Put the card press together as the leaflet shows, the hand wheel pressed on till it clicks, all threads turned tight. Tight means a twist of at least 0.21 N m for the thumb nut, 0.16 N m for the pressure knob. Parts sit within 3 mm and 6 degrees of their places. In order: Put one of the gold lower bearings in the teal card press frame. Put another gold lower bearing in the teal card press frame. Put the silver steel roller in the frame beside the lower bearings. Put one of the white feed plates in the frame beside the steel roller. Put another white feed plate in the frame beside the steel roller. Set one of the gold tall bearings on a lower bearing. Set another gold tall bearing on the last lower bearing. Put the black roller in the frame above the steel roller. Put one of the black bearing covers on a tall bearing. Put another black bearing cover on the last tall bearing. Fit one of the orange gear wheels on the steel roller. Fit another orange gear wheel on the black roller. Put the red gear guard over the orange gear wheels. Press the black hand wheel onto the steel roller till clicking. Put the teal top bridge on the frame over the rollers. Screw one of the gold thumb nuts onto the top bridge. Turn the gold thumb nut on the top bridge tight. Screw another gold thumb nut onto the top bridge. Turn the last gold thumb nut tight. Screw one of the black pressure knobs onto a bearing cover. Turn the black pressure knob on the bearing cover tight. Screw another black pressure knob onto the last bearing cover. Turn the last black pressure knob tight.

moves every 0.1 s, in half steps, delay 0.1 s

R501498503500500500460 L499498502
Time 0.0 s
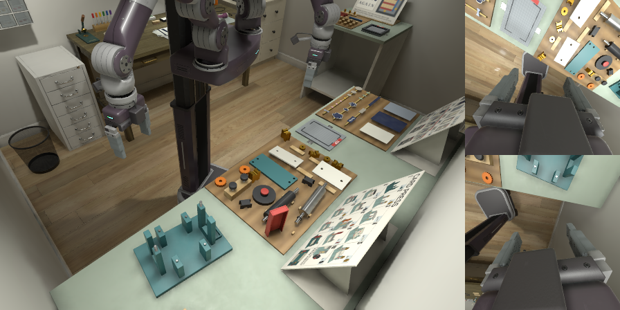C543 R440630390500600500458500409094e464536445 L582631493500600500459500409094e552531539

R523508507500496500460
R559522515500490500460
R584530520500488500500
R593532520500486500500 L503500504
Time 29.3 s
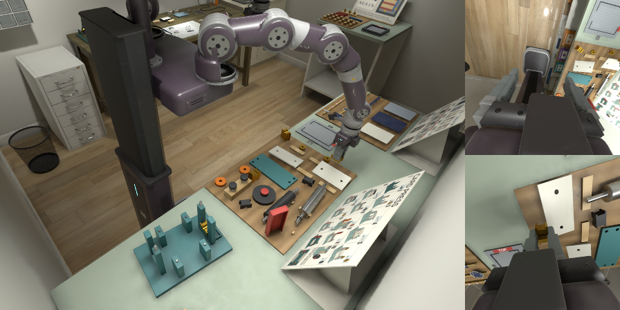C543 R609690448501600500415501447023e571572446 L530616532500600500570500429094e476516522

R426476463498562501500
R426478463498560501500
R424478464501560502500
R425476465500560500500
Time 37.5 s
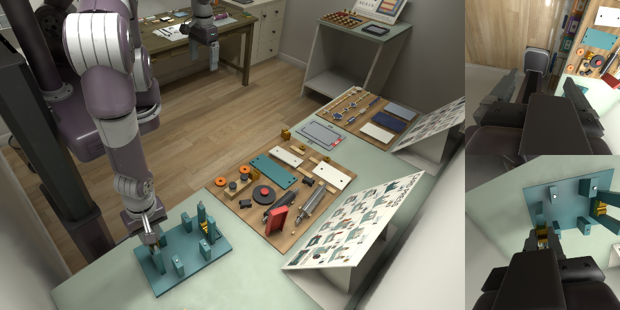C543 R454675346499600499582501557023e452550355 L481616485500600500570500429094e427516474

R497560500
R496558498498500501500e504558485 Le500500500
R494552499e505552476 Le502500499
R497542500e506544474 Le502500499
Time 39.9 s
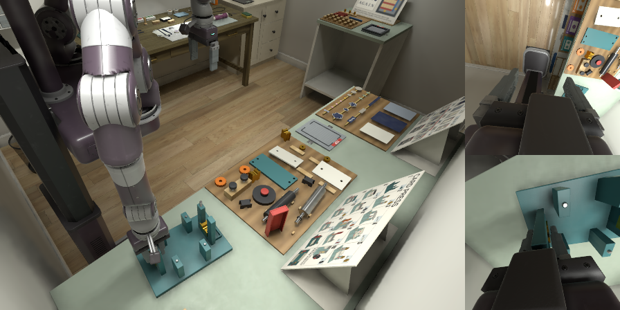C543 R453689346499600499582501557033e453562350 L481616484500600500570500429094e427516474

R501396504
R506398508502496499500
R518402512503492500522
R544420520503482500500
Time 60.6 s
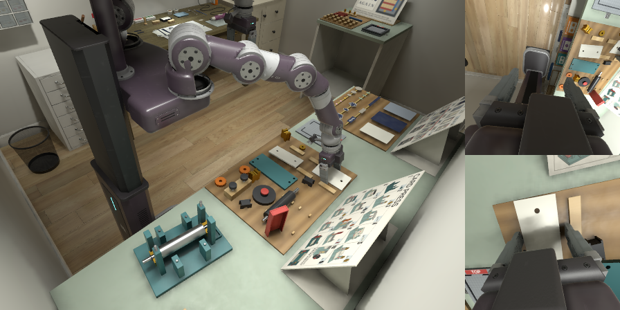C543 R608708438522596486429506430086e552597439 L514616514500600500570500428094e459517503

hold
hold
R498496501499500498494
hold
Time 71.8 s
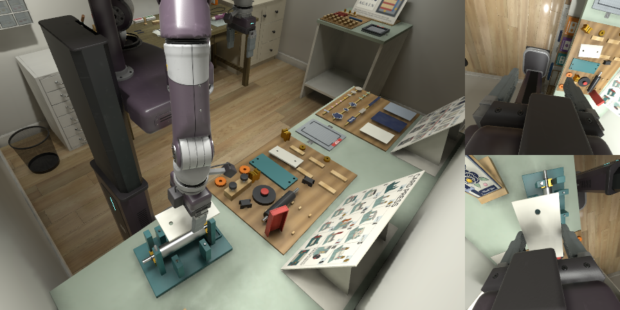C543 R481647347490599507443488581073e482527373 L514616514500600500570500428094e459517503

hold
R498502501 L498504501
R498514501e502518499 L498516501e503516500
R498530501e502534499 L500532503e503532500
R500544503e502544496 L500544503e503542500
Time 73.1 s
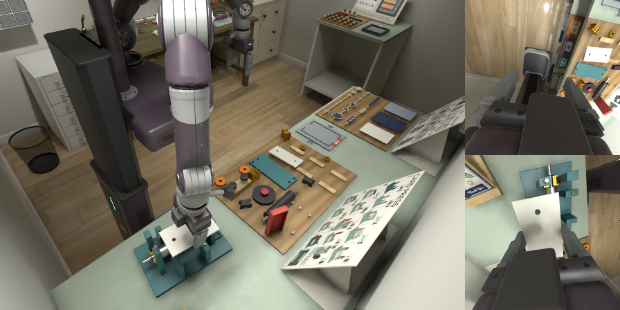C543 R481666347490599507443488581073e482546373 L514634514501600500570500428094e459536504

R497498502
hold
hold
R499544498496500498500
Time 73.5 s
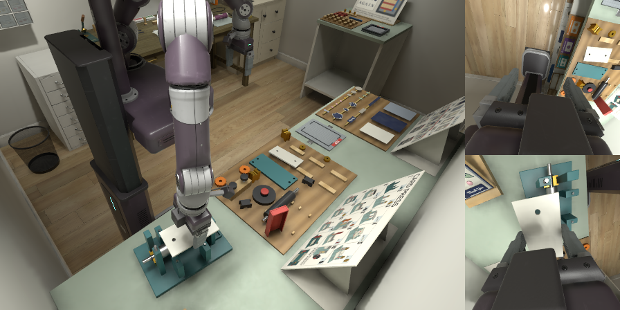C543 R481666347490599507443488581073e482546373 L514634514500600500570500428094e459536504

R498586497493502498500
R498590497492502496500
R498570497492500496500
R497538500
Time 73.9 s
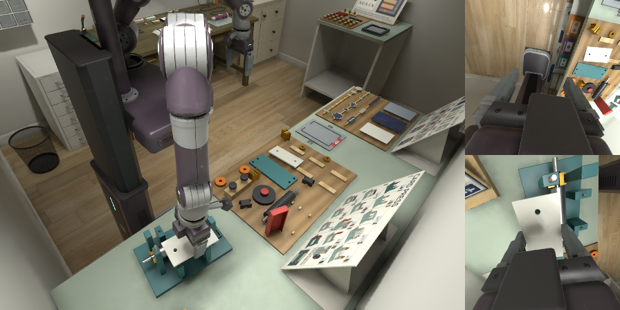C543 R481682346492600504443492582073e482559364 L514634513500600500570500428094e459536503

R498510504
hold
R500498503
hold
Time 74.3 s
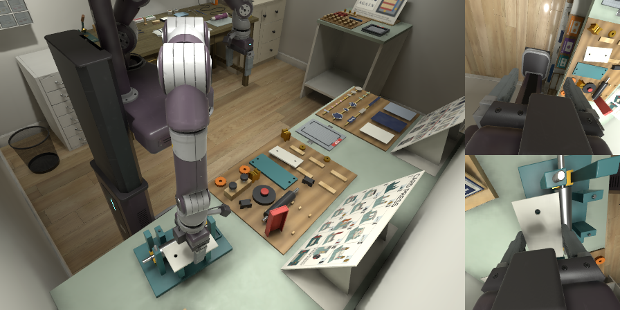C543 R480685346493600502443494582073e482561364 L513634514500600500570500428094e459536504

hold
R500500500
hold
hold
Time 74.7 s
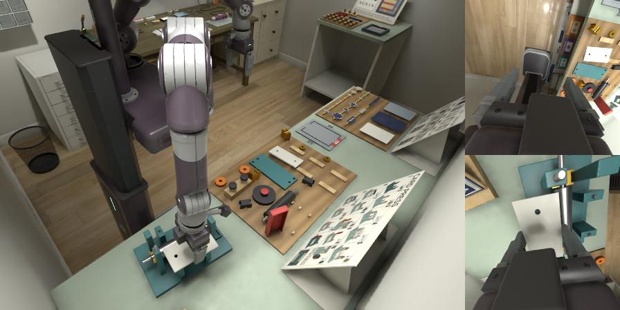C543 R481686346493600502443494582073e482561364 L514634514500600500570500428094e459536504

hold
R500514503
R500528503
R500520503499500498500
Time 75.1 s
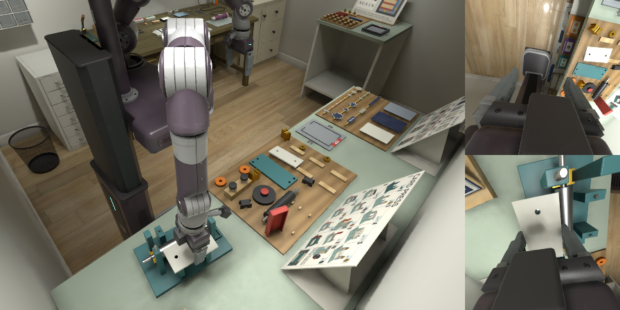C543 R481689346493600503443494582073e482564363 L513634514500600500570500428094e459536504

hold
hold
hold
hold
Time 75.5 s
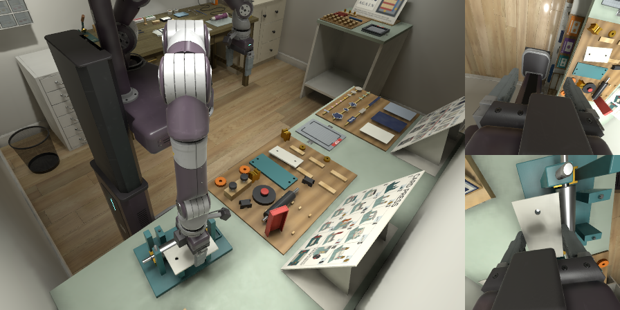C543 R481690346494600502443495582073e482564363 L513634514500600500570500428094e459536504

hold
R498500501
R498504501
R500506503
R500506503
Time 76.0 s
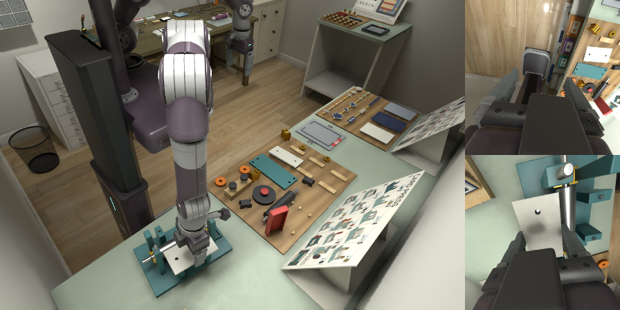C543 R481691346494600502443495582073e482565362 L513634514500600500570500428094e459536504

R500506503
R498506501
R498504501
R498498501
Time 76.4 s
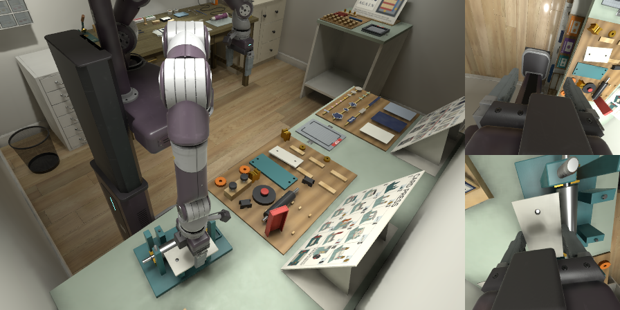C543 R481692346494600503443494582073e482567362 L514634514500600500570500428094e459536504

hold
hold
hold
hold
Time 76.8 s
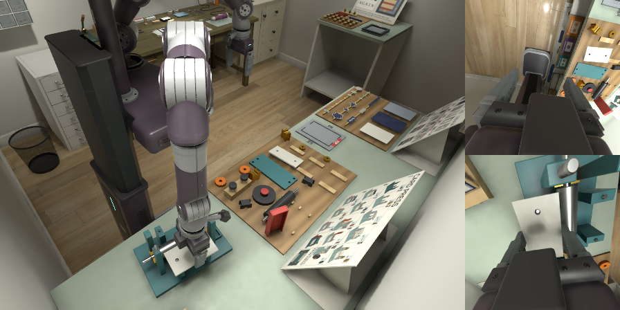C543 R481692346494600502443494582073e482566362 L514634514500600500570500428094e459536504

hold
R498498501500500500510
R498498501500500500505
R498500504
hold
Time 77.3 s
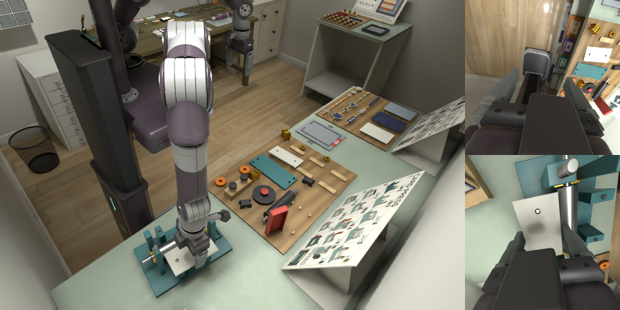C543 R481692346494600503443494582078e482566362 L514634514500600500570500428094e459536504

R500490503
R500454503
R500418507499498498500
R512408523499490498500
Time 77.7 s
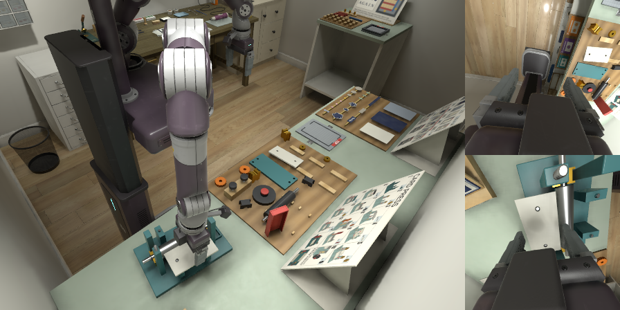C543 R481680347494600501442495581078e482557366 L513634513500600500570500428094e459536504

R526420543502482499509
R542446564503474500500
R554470577503468500500
R560482585502466499500
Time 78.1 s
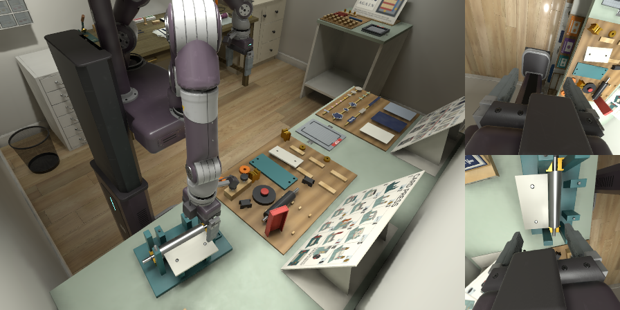C543 R491669361493600501426495567087e488545378 L514634514500600500570500428094e459536503

R560484588502464499500
R558486589503464498500
R558486589503464498500
R557486587503464498500
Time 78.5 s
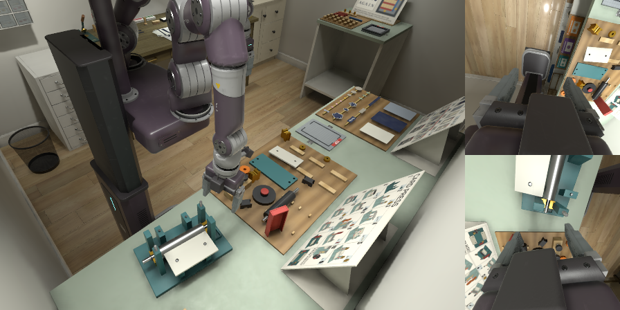C543 R503666378493600499412495548087e498541392 L514634514500600500570500428094e459536503

R558488589503464498500
R558488589503464498500
R558490589506462498500
R558498589506462498500
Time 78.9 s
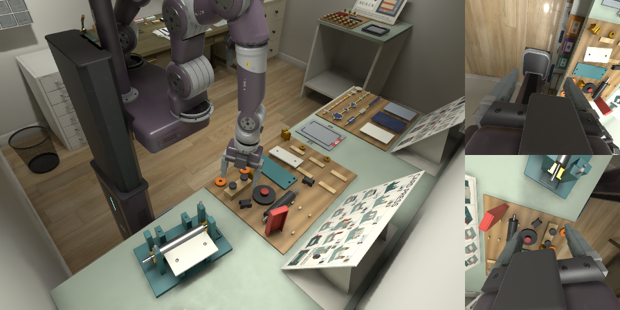C543 R516663397493600498403494521087e507538406 L514634514500600500570500428094e459536503

R557508587503464498500e560506550
R557522587503464498500e562518551
R555534584506462498500e565530551
R553540582506462498500e566540553
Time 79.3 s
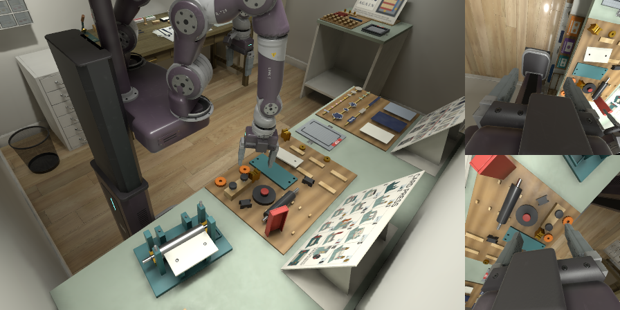C543 R530667415494600498400494493087e519541419 L514635514500600500570500428094e459536503

R552542581504464499500e564540557
R551542579504464499500e558544559
R553544578503464498500
R553544578503464498500
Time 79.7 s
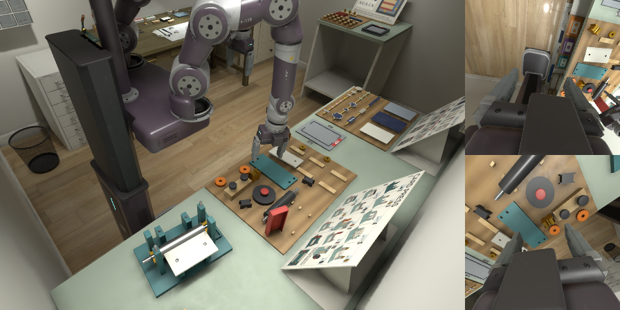C543 R542677432494600497406493466087e531551432 L514634514500600500570500428094e459536503

R552542581504464499500
R552540581504464499500
R553540578503464498500
R555542578503464498500
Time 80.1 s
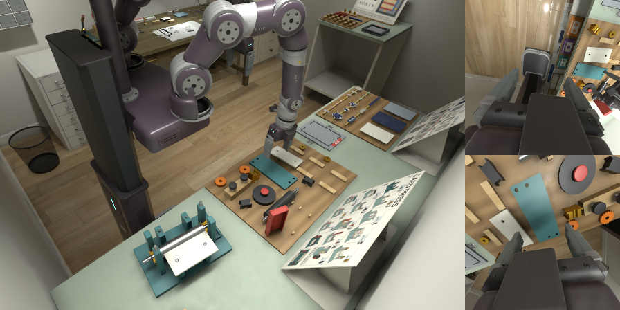C543 R554687449494600496419493442087e537562445 L514634514500600500570500428094e459535503

R551540576502466499500
R543534565502470499500
R532524551504476499500
R517512527
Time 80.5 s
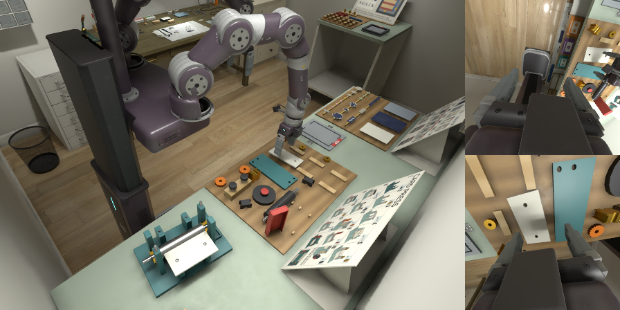C543 R564695464495600496435494424087e541573454 L514635514500600500570500428094e459535503

R503502508502496499500
hold
hold
R498498501
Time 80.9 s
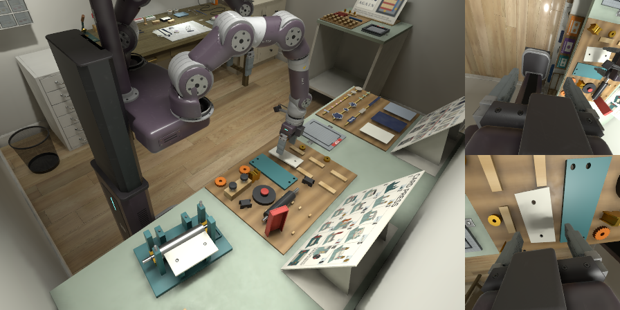C543 R565695464495600496435494424087e541574455 L514634514500600500570500428094e459535503

hold
R504514499497500500500
R513540498493500500500
R513550498
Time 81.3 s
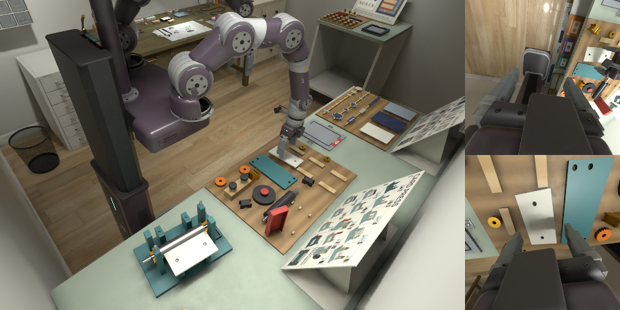C543 R566700464495600494435492424087e542579456 L514634514500600500570500428094e459535503

R507544500
R502532499
R497524500
R496514501
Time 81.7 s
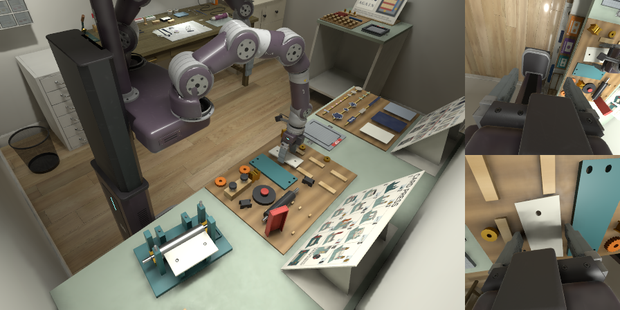C543 R567708464495600493435491424087e544587456 L514634514500600500570500428094e459535503

hold
R497500500
hold
hold
R498498501498500501500
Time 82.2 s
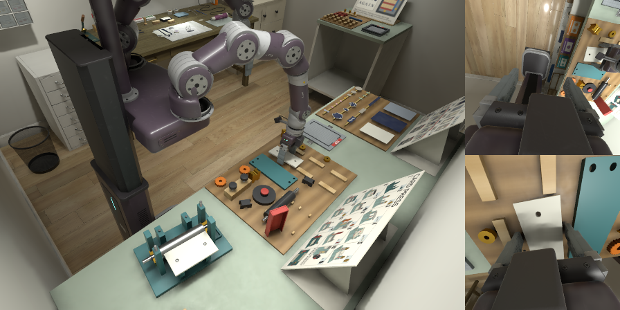C543 R567709464495600494435492424087e544587456 L514634514500600500570500428094e459536503

R498496501
hold
hold
R497496500500500500481
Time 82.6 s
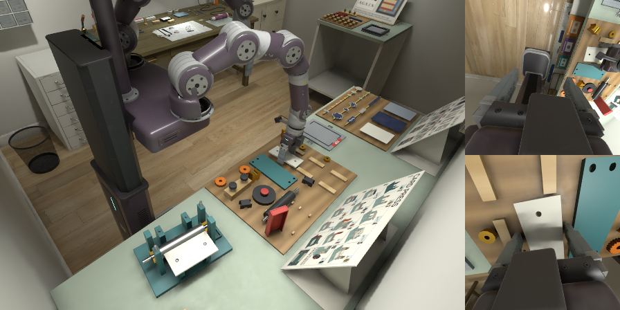C543 R567709464494600493435491424087e544587456 L514634514500600500570500428094e459536503

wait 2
R497498500
hold
R497498500500500500494
hold
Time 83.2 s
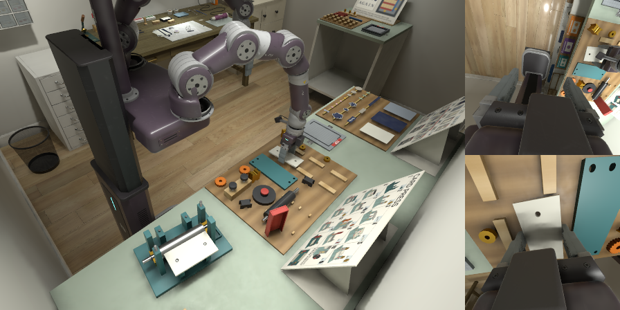C543 R567709464494600493436491424073e544587456 L514634514500600500570500428094e459535503

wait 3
R496498498
hold
hold
R494490499500502500500
R487458492500508497500
R477424479501518494500
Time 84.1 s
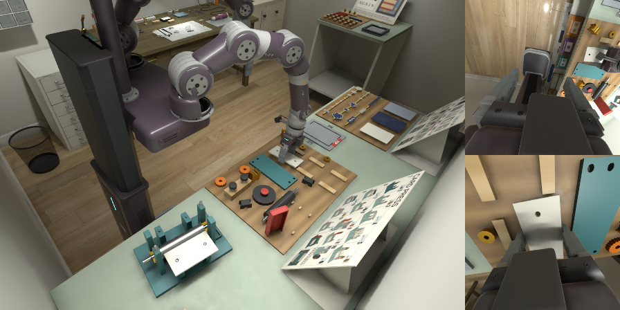C543 R567707464494600493434491425073e543583456 L514635514500600500570500428094e459535503

R459416461500534493500
R444426447500546490500
R438430439502552489500
R437430437502556489500
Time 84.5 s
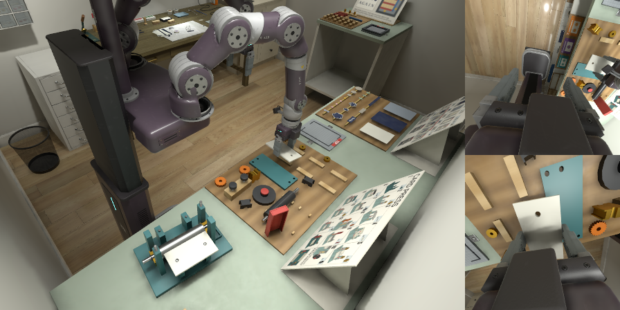C543 R556688453502600496413500451073e535563448 L514634514500600500570500428094e459535503

R438432439502554489500
R438432439503554490500
R435432439504554489500
R436436440506554491500
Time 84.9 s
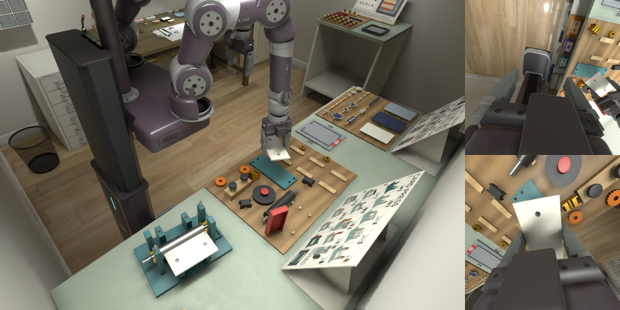C543 R544675441508600498401508485073e517548436 L514634514500600500570500428094e459536503

R445444449504546492500
R458456459504536495500
R475474476500522497500
hold
